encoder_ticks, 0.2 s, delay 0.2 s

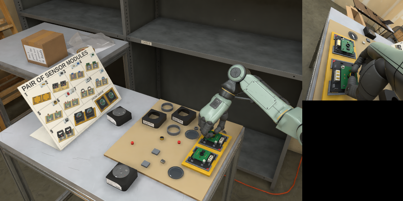R joints 39 12 91 38 -101 -82, 503 -184 44, 0 0 -100, 62 79 0, 3, tips 22 39 128, 25 69 130, 8 52 89, -13 48 79. Torso joints 832. Base. Camera 416 696 829, 30 -76 -58, -94 -34 -3
2492,2190,3089,2480,894,1113,3,22,39,128,25,69,130,8,52,89,-13,48,79,832,0,0,2048

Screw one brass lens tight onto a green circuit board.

2493,2120,3179,2442,1010,1308,0,23,49,124,26,59,126,8,52,82,-13,48,74,832,0,0,2048
